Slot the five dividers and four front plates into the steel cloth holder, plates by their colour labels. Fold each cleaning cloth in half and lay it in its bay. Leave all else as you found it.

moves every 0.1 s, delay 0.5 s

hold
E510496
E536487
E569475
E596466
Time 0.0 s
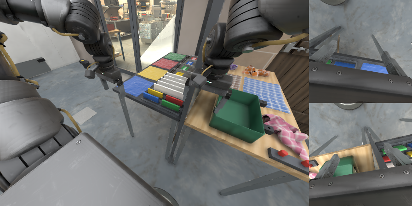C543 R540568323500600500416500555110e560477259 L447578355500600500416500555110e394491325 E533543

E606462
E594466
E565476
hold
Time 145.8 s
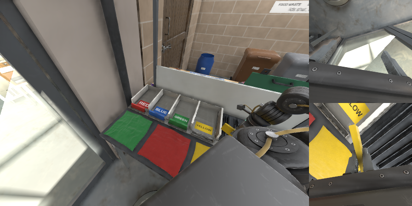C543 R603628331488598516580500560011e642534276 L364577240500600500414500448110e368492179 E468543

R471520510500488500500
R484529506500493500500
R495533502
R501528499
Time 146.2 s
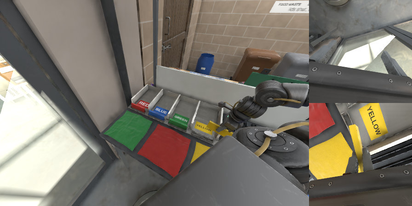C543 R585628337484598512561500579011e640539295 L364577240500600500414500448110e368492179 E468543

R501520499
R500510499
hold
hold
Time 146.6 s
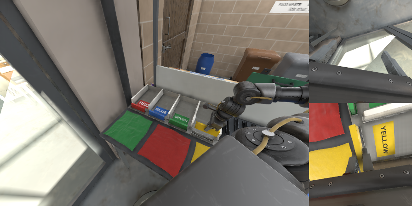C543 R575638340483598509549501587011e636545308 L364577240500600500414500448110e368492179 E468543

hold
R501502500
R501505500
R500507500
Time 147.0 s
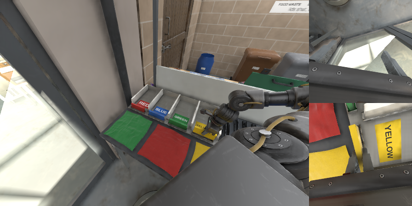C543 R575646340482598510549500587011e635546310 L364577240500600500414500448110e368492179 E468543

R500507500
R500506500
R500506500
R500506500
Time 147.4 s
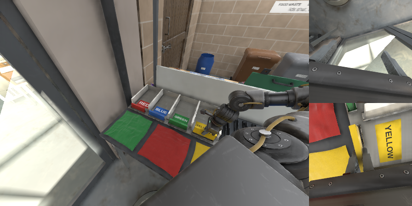C543 R575646340482598510549500587011e635546311 L364577240500600500414500448110e368492179 E468543

R500506500
R500506500
R500506500
R500504499
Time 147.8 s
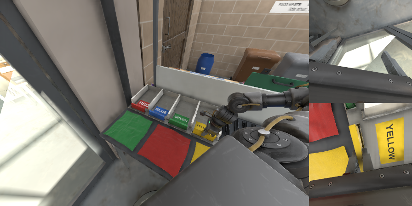C543 R575649340482598510549500587011e634547312 L364577240500600500414500448110e368492179 E468543

hold
hold
hold
R500502500500500500523
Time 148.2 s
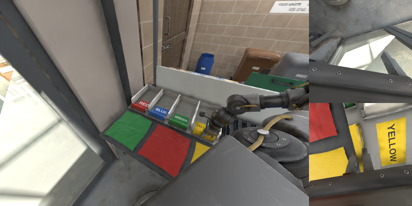C543 R575652341482598510549500587011e634548313 L364577240500600500414500448110e368492179 E468543

hold
hold
hold
hold
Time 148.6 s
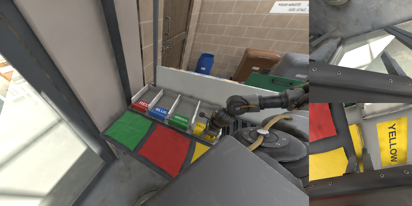C543 R575652341482598510549500587011e634548313 L364578240500600500414500448110e368492179 E468543

hold
R500493500
R500486500
R500476500
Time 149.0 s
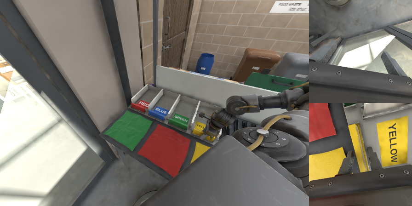C543 R575653340483598510549500587034e633548313 L364577240500600500414500448110e368492179 E468543

R500468500e505494488
R496460502500501500500e504497489
R489458505500503500500e502497497
R478464511500509500500e493504516
R468471517501514501500e484512531
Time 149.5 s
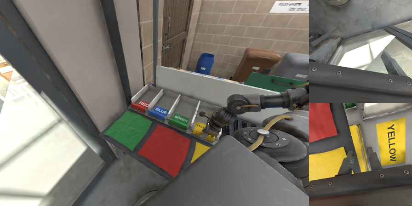C543 R575649340482598510549500587034e635546311 L364577240500600500414500448110e368492179 E468543

R462476521501516501500
R463478520501515501500
R472485514501511501500
R485492507501506500500
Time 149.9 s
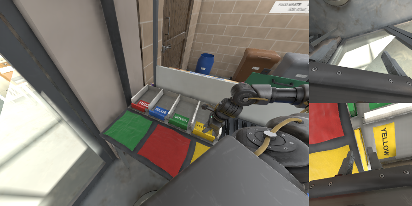C543 R572632342483598511552500585034e635546310 L364578240500600500414500448110e368492180 E468543

R491495504500504500500e490498513 Le500500501
R491495504500503500500e491494510
R491494505501504500500e491490510
R491494505501504500500e492492509
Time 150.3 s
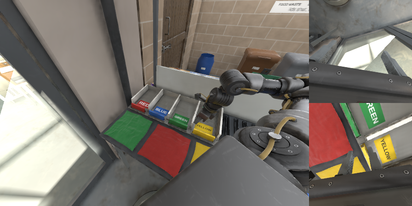C543 R557622350484597516569499572034e626552326 L364577240500600500414500448110e368492179 E468543

R492495505500503500500e492494508
R492495505500503500500e492493508
R491494505501504500500
R481488509501508501500
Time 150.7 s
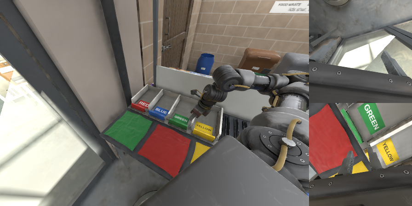C543 R553620352485597518573499568034e621550332 L364578240500600500414500448110e368492180 E468543

R469481515501513501500e467472528
R462478520501515501500e457459529
R460476521502516501500e454455525
R461476520502516501500e453454519
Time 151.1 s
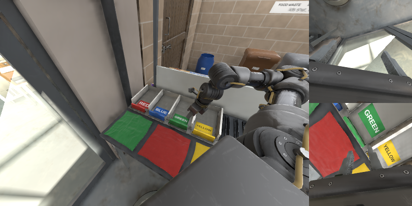C543 R550618354486597519577499564034e618547335 L364578240500600500414500448110e368492179 E468543

R463477519502516501500e452452513
R467479518501515501500e456460508
R470481516501513501500e463472506
R477486512501509501500e473484504
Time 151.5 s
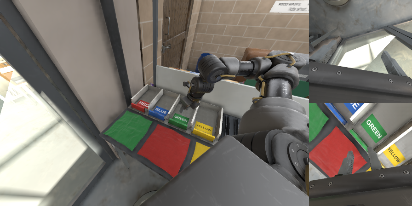C543 R537610361488597523587499549034e601532347 L364577240500600500414500448110e368492179 E468543

R484491508501506501500
R492495504501503501500
R498498501
hold
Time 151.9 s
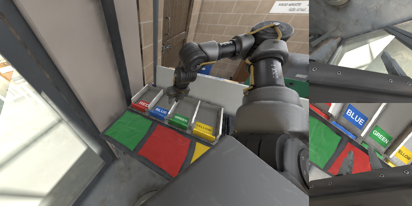C543 R522601369493596527596499527034e582516351 L364578240500600500414500448110e368492180 E468543

R500500500500500500500
hold
B497500495
B492500485
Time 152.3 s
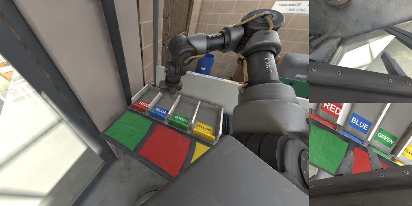C543 R516597372494596529598500520034e577513352 L364578240500600500414500448110e368492179 E468543

B485500472
R504499498 L503498499 B478501459
B472501448
R504499499 L503498499 B467502439
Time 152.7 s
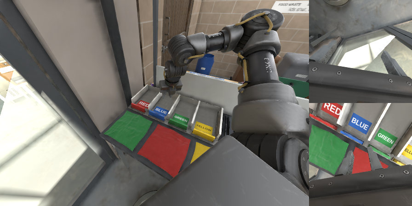C543 R516597372494596529598500520034e578513351 L364578240500600500414500448110e368492179 E468543

R502499499 B463502433
L500500500 B460503426
B458503424
B457503423
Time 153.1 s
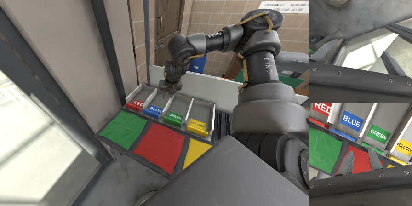C543 R516597372495596529598500520034e582513348 L364578240500600500414500448110e369492181 E468543

B457503424
B460503426
B462503431
B466502439
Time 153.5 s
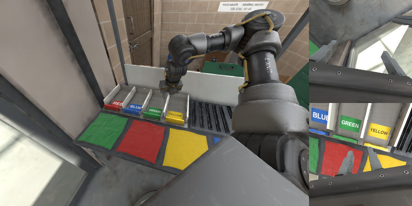C543 R516597372494596529598500520034e583514347 L364578241500600500414500448110e368492182 E468543

B471502449
B477501458
L498501500 B483501470
R497501501 B489501482
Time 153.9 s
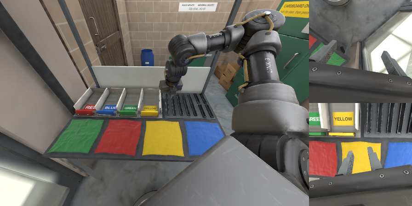C543 R516597372494595529598500520034e582514348 L364577241500600500414500448110e368492182 E468543

L498501500
R497500501 L498501499
hold
R499500501
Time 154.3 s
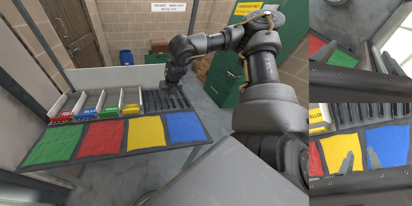C543 R516597372494595529598500520034e579514351 L364577241500600500414500448110e368492181 E468543

hold
hold
hold
hold
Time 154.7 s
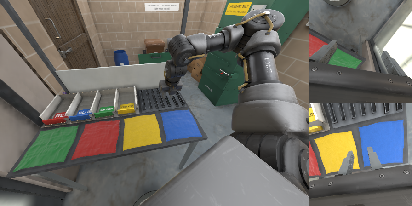C543 R516597372494595529598500520034e577513352 L364578240500600500414500448110e368492179 E468543

hold
hold
B500500500
R501503500 L501503500
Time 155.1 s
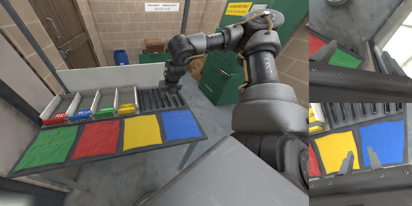C543 R516597372494595529598500520034e577513352 L364578240500600500414500448110e368492179 E468543

R500510500e500509500 L500509500e500509500
R500518500e500518500 L500518500e500518500
R500524500e500524501 L500524500e499523500
R500524500e500523501 L500525500e498523500
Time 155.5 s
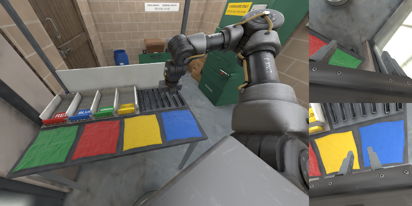C543 R516597372494596529598500520034e577513352 L364578240500600500414500448110e368492179 E468543

R500523500e499522500 L500523500e499522500
R500521500e500521500 L500521500e500521500
R500520500e500521500 L500520500e501520500
R500518500e501520499 L500518500e501520499
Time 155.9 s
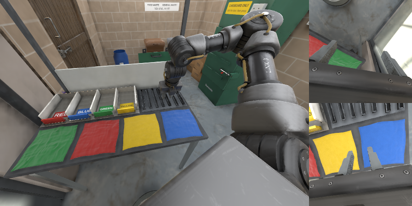C543 R516598372494596529598500520034e577515352 L364579240500600500414500448110e368493179 E468543

R500513500e501516498 L500512500e503517498
L500506500
hold
hold
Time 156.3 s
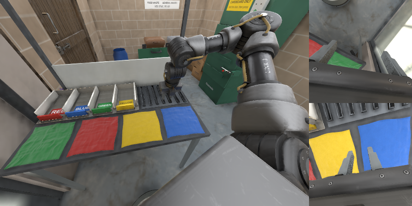C543 R516599372494595529598500520034e577516352 L364580240500600500414500448110e367494180 E468543

hold
hold
hold
L500500499
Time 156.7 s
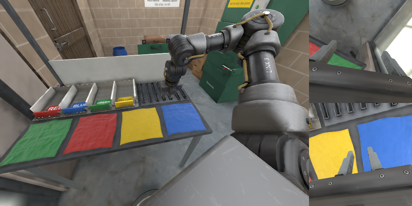C543 R516597372494595529598500520034e577513352 L364577240500600500414500448110e368492179 E468543

L499500497501500500500
L497501495502499499500
L495502493502499499500e500505488
L494503491503499499500e501506486
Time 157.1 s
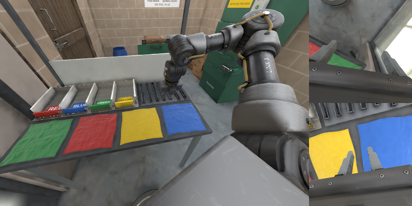C543 R516597372494596529598500520034e577514352 L364578240500600500414500448110e368492179 E468543

L494505490503499498500e499510482
L494506489504498497500e498515479
L493508488505498497500e498517476
L493511487506499497500e498520475
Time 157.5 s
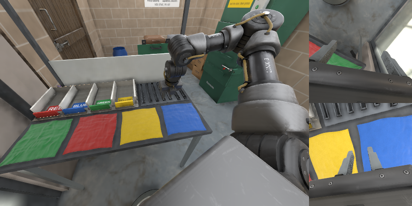C543 R516597372494596529598500520034e577514352 L362578238501600502415502447110e368494176 E468543

L495514488506500496500e497524475
L497516490507501496500e496529476
L499519492507502495500e495532477
L501521495507503495500e493535481
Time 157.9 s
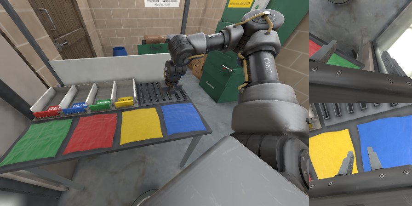C543 R516597372494596529598500520034e577514352 L360581234505600508416508446110e367499167 E468543

L503524499508504494500e492539483
L506526504509506494500e491543488
L509527509508508494500e489543493
L512527514508510495500e488542500
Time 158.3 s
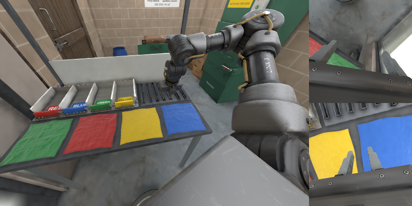C543 R516597372494596529598500520034e577514352 L358587230511598518417519448110e365511156 E468543

L516527519508511495500e487542505
L519526524508513495500e485542512
L520523527508516496500e483540520
L522521531508518498500
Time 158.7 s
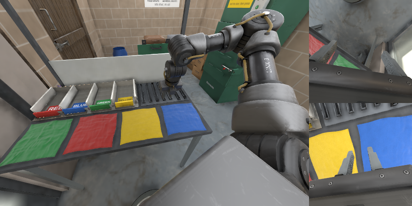C543 R516597372494596529598500520034e577514352 L360598231522593529415533459110e361529151 E468543

Re500500500 L524518533508519499500e484530531
L525515532507520500500e485523534
L524511533506521503500e485516540
L523509531505521504500e486509543
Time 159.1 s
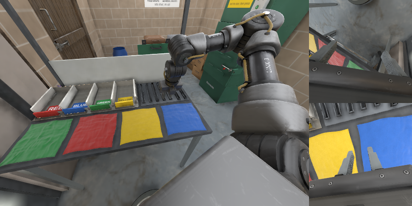C543 R516597372494596529598500520034e577514352 L368609240535587534412543481110e355547156 E468543

L521506529505522505500e486502546
L518504526504522507500e489497546
L515503522503521509500e491491545
L512501520502521510500e493483545
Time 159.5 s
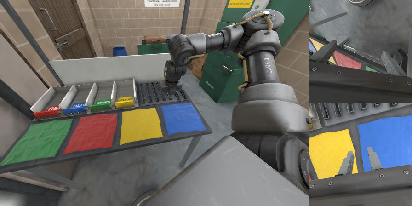C543 R516597372494595529598500520034e577514352 L378616254544584531410543512110e349557171 E468543

L507499517501520511500e496478542
L503498514501519512500e498475537
L498497511500518512500e501473534
L495495509500516512500e505471532
